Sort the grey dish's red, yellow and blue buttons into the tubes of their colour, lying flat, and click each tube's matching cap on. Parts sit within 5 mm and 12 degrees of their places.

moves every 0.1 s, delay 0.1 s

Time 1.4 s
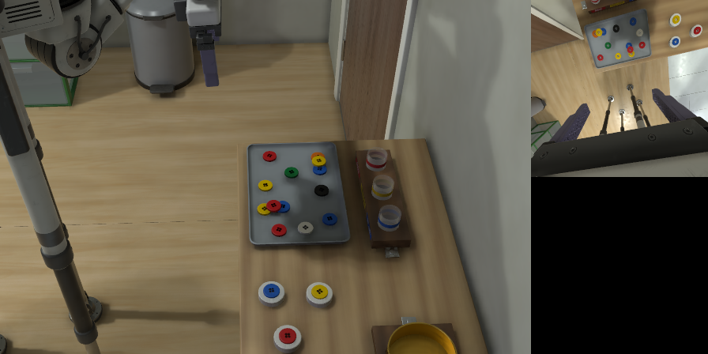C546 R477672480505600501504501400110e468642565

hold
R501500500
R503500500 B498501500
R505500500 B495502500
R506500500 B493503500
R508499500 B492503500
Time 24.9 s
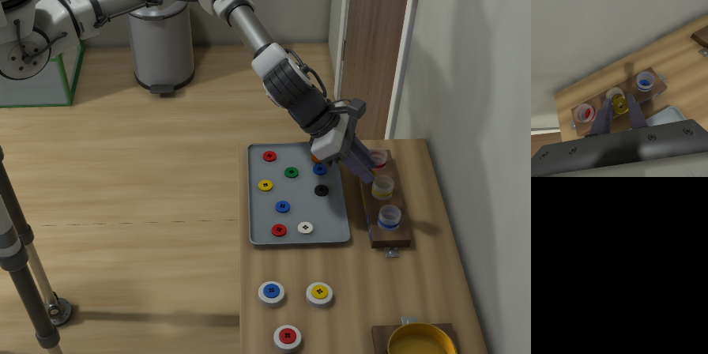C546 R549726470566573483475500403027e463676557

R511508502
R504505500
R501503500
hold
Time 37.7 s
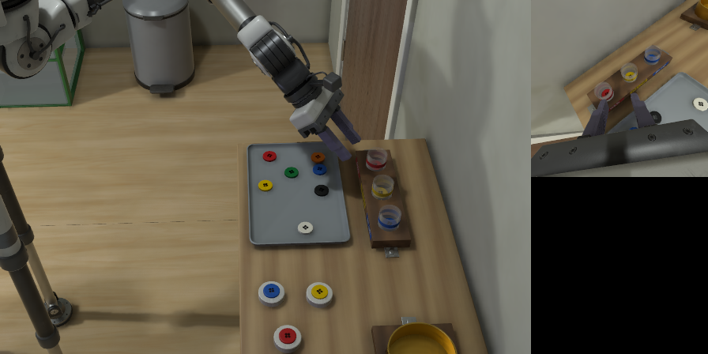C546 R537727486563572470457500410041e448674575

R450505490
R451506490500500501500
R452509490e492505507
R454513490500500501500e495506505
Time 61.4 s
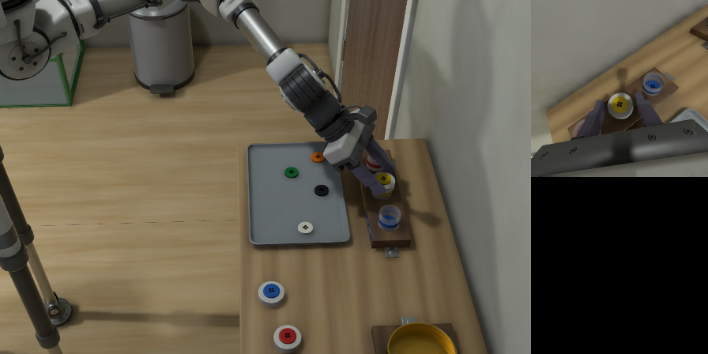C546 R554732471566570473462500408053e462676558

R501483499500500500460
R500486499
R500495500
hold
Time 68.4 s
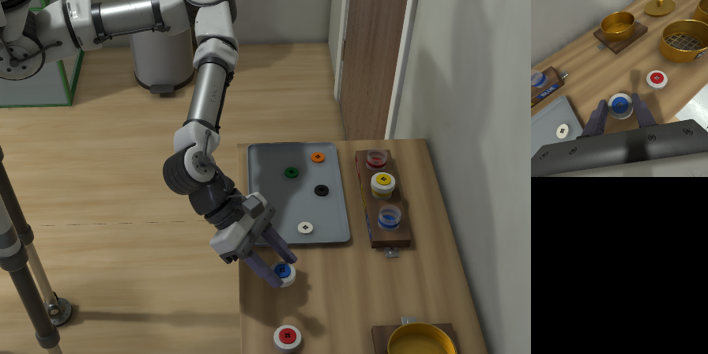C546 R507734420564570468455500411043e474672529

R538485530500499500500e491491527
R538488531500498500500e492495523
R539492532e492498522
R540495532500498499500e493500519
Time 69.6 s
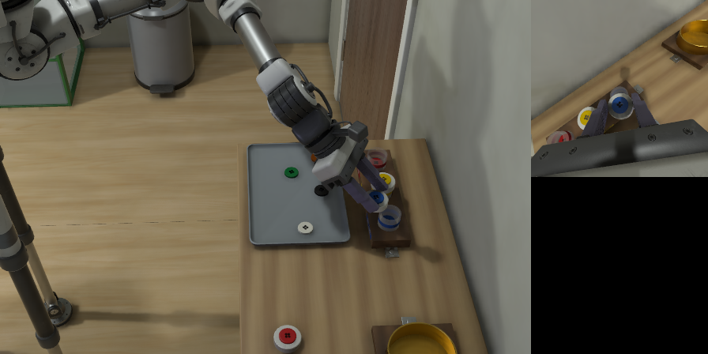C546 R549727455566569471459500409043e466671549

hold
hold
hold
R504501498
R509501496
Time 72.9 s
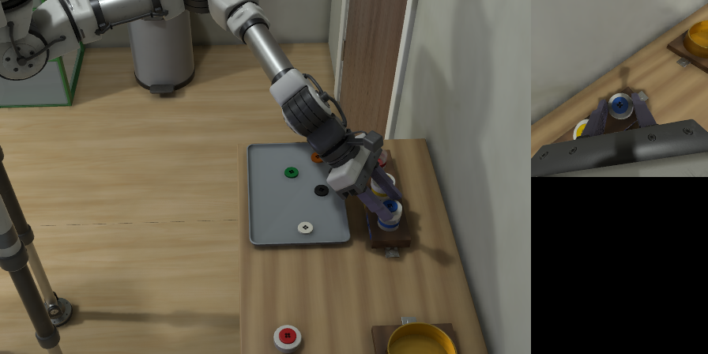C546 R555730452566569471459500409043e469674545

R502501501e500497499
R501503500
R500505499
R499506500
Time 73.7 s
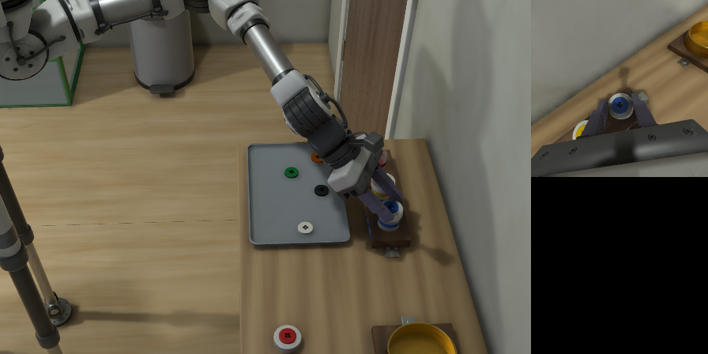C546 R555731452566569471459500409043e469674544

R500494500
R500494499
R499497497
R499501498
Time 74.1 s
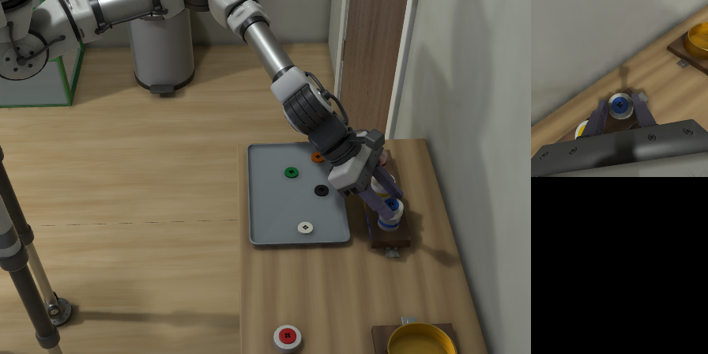C546 R555729452566570471459500409043e469673544

R500503499
R500505500
R500506500
hold
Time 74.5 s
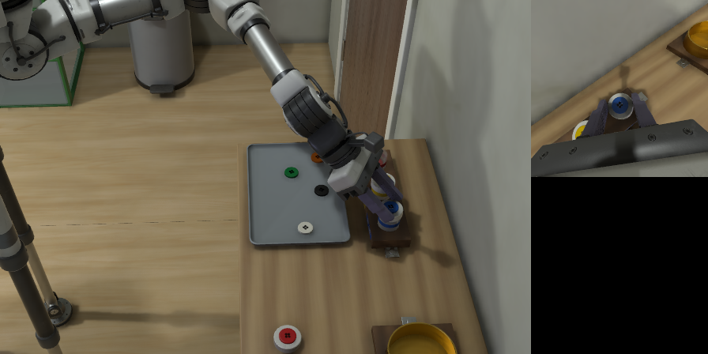C546 R555730452566569471459500409043e469673544

hold
R500500500
R500496500
R501496501
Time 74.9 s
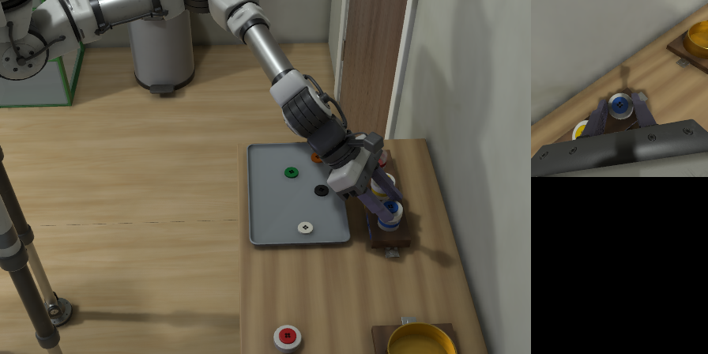C546 R555730452566569471459500409043e469674544

R502498501
hold
R500503500
R500505500
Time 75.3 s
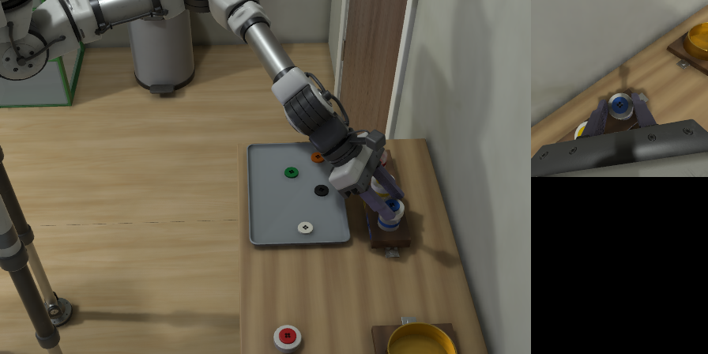C546 R556730452566570471459500409043e469673544

R500506500
R500504500
hold
hold
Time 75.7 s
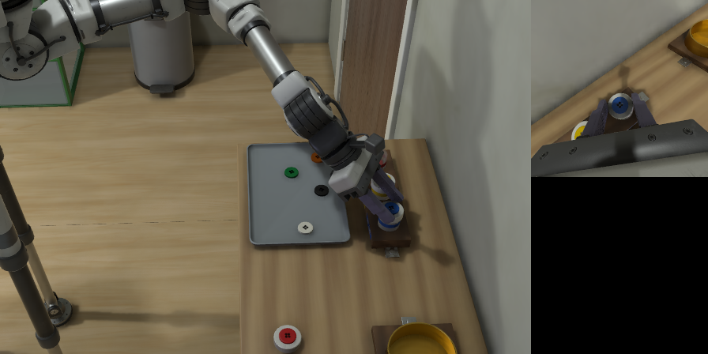C546 R556731452566569471459500409043e469674544

R500502500
R500503500500500500511
hold
hold
hold
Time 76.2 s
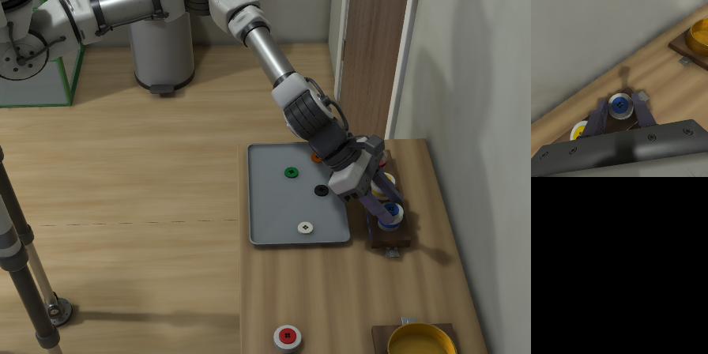C546 R556732452566569471459500409043e469675544

hold
hold
R500499500
R500491500
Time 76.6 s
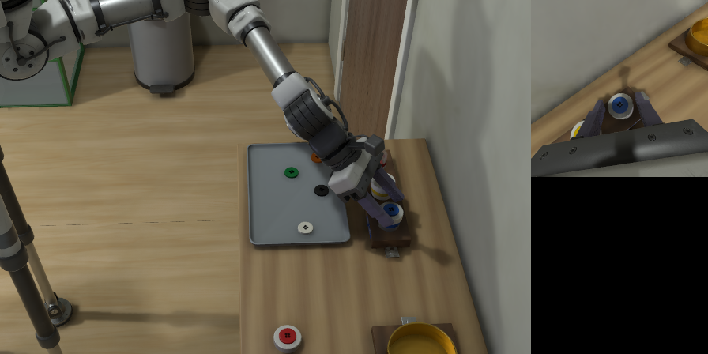C546 R556732452566569471459500409054e469675544

R499484500500500500460
R499488500
hold
R500500500
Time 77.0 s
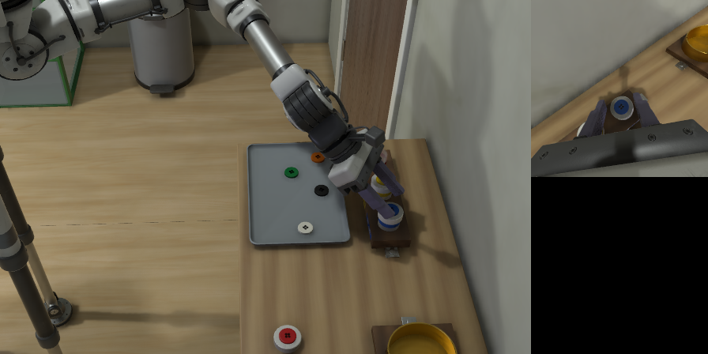C546 R555728452566569471459500409041e469673544

hold
hold
hold
R500504500
R500507500
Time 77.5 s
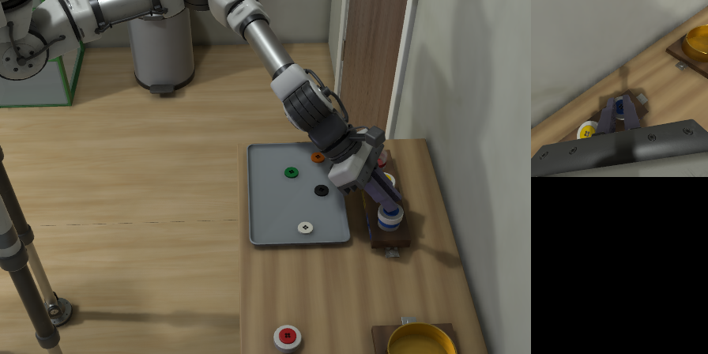C546 R555728452566569471459500409014e469672544

R500507500
R500504500
R500503500
hold
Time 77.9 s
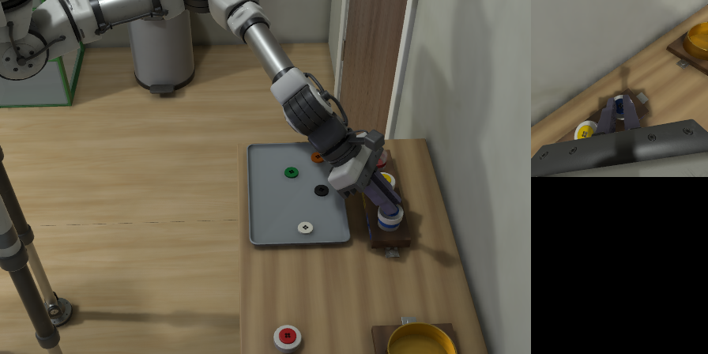C546 R555729452566569471459500409014e469674544

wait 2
R500507500
R500511500e501502498
R500514500
R500517500
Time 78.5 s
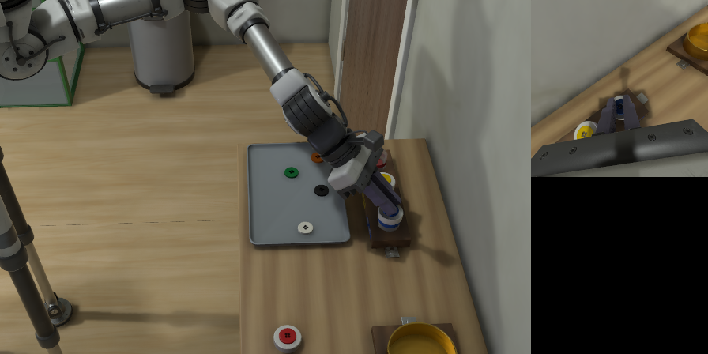C546 R555730452567568470459500409014e469674544

R500517501
R500518502
hold
R501516501
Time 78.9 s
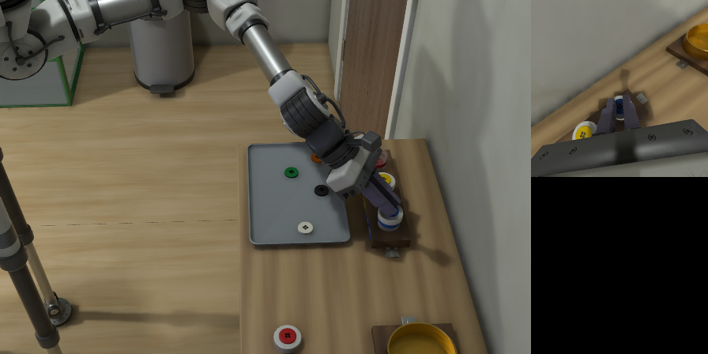C546 R555730452568567470459500409014e469674544

R500510501
R500505501
R501503501
hold
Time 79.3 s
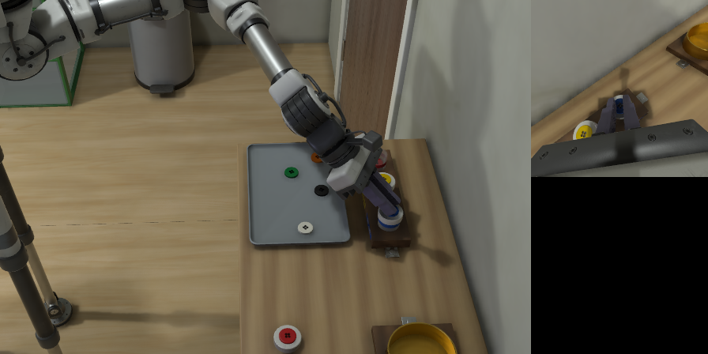C546 R555730452567568470459500409014e469674544

hold
hold
R500499500
R499493499500500501540
R495485493500500501540
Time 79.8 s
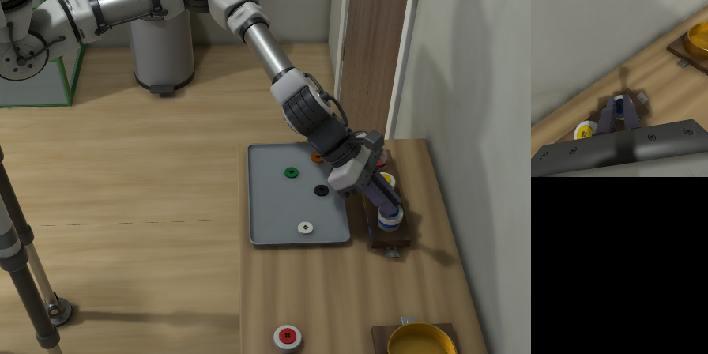C546 R555730452566569471459500409014e469673544

R488480485500500500540
R479482474500501500540
R472486465500502500538e503487485
R468490460500503500500
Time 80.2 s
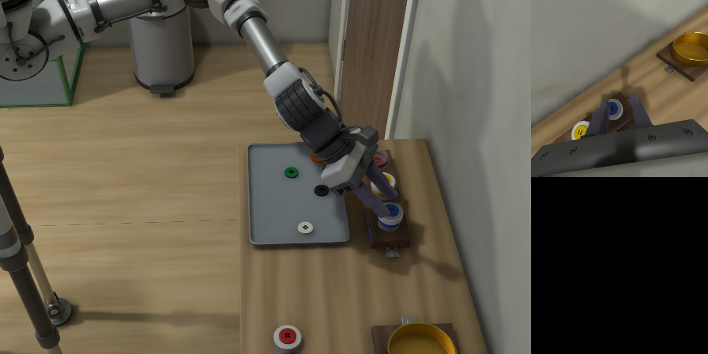C546 R550723446566569470459500409042e469669542

R467494459500503500500
R467497459500503500500
R467499459
R467501459500502500500e505496471
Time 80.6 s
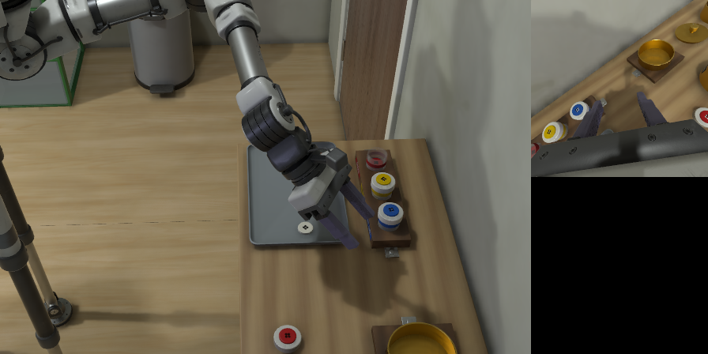C546 R536719428564569468455500411066e472666532

R467504459500503500500
R467508460500503500500
R468512461500503500500
R470517462500503500500
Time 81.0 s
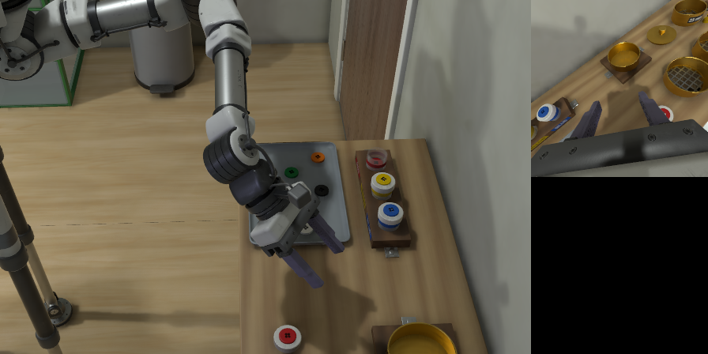C546 R522721410563569465452500412066e474666519

R472522465500503500500
R479524474
R487523484500501500500e501511485
R494518493e500506491
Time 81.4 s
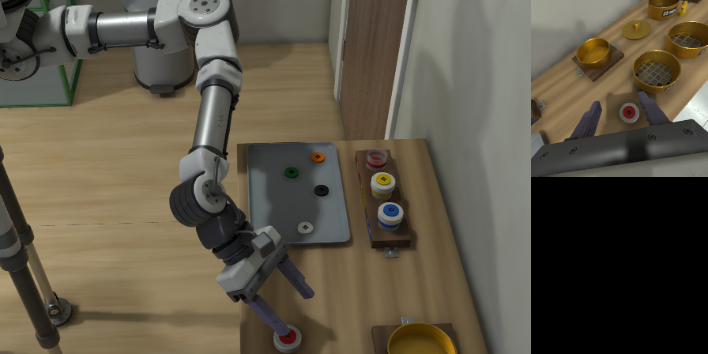C546 R511730396562569463449500414066e475672506

R497512497500501500500
R499507499
R500503500
hold
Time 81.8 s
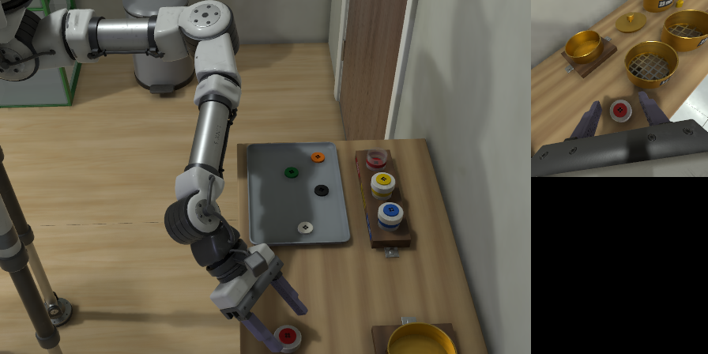C546 R509735394562569463448501415066e475674504

hold
hold
R500508502
R500515504
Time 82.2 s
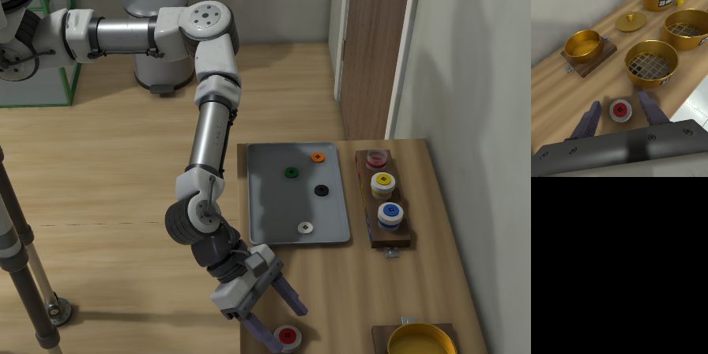C546 R509736394562569463448500415066e475675504

R501516504
R501513502500500500465
R500508501
R500504500
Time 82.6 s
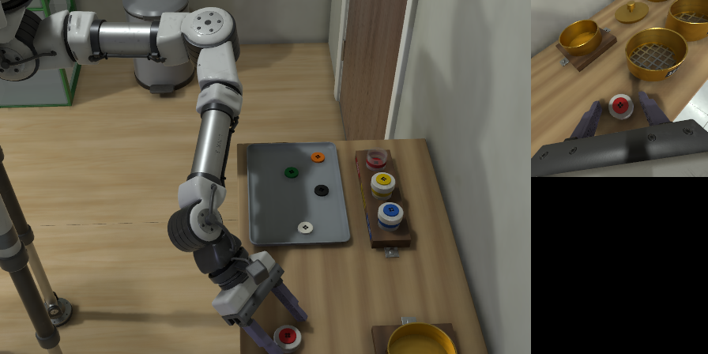C546 R509742395561570463448500415066e476678504

hold
hold
hold
hold
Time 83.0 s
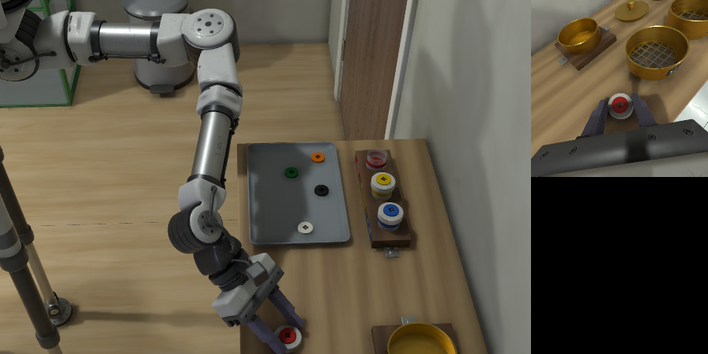C546 R509743395561569463448500415043e476679504

hold
hold
R501490503
R503480508
R509472522500499500500
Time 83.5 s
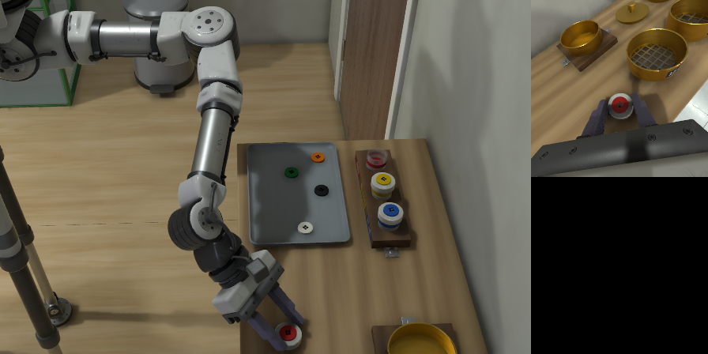C546 R510740396561569463448500415042e476678505

R514470535500498500500e498479534
R518474544500497500500e496480541
R520481548500497500500e493482545
R521486550500497501500
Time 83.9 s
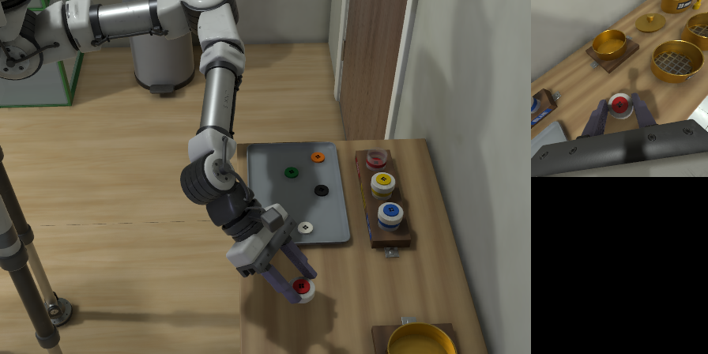C546 R516729412563569464450500413042e475670518

R521489551500497500500
R520492551500497500500
R521494552500497500500
R521495552500497500500e483492540
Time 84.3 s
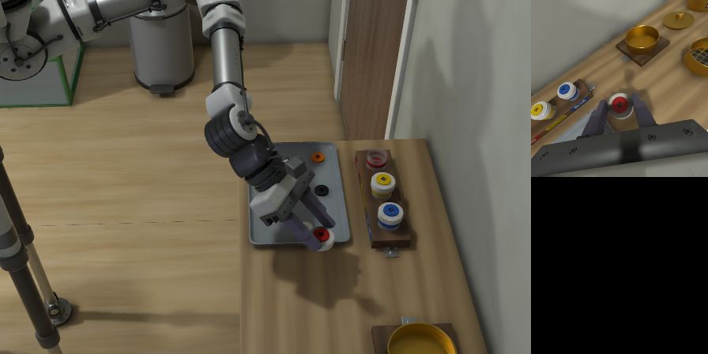C546 R524724434564569467454500411042e470666538

R521496552
R521498552501497500500
R522500552
R522501552500497500500
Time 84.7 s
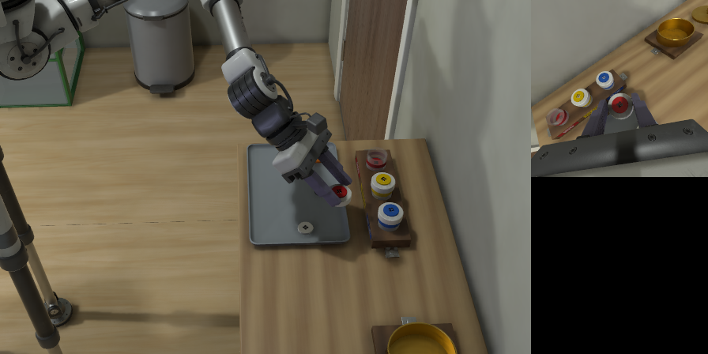C546 R533723457565569470458500409042e462663554

R521502552500497500500e481499527
R521504552500497500500e481498524
R520505550500497500500
R516507541
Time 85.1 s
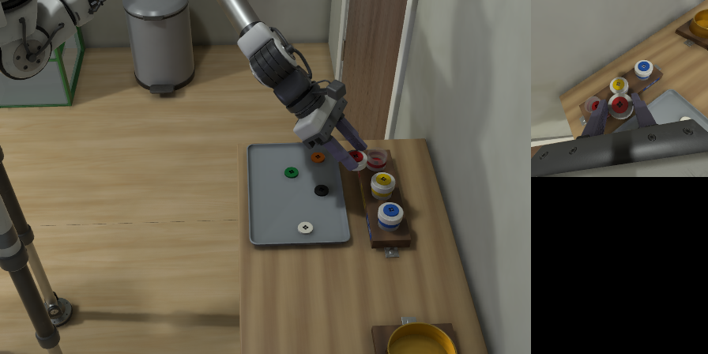C546 R542724479566569472461500408042e454663566

R512508531500499500500
R508508520
R505506511
R502504504
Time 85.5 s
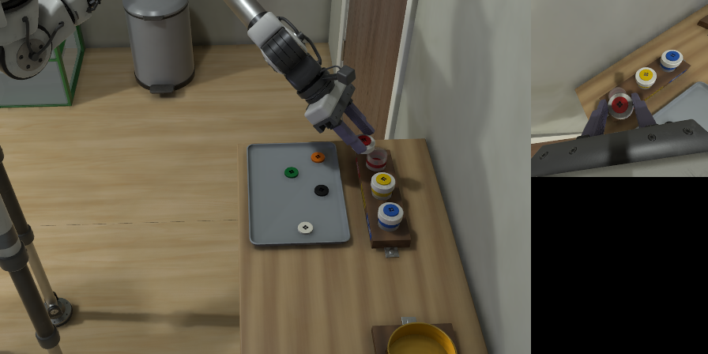C546 R547727491567569473463500407042e449665572

R501503502
hold
hold
hold
R504500498
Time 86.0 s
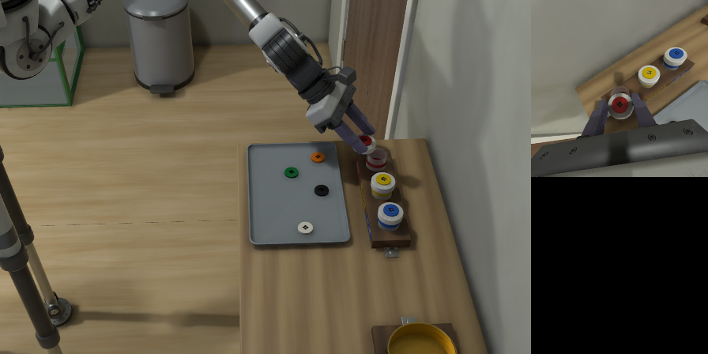C546 R547728492567569473463500407042e449666573

R509501496
R512502495
R512502495
R510502497
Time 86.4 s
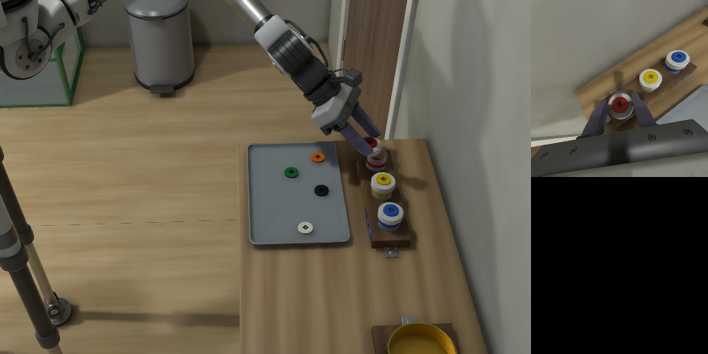C546 R550728491567570473463500407042e451667570

R507502498
R504502499
R502502500
R500502500
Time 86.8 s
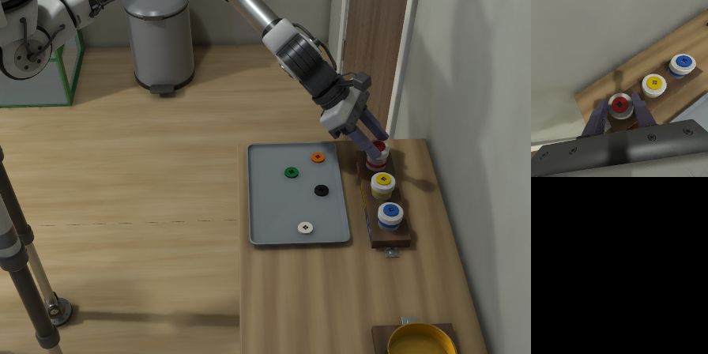C546 R554730490567570473463500407042e453668568

R500503500
R500504500
R500505500
hold
